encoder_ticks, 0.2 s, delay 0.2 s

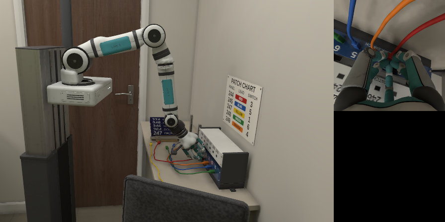R joints -9 64 107 8 -31 -67, 657 72 71, 65 2 -76, 29 92 27, 11, tips 0 -19 145, 16 2 143, 5 8 141, -7 9 141, -7 -4 140. Torso joints 868. Base. Camera 500 -1167 651, -2 96 -27, 100 4 5
1950,2774,3266,2143,1691,1282,11,0,-19,145,16,2,143,5,8,141,-7,9,141,-7,-4,140,868,0,0,2048

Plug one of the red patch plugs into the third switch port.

1950,2775,3259,2145,1696,1280,0,0,-11,141,4,-1,138,4,5,139,-4,6,139,-6,-2,139,868,0,0,2048
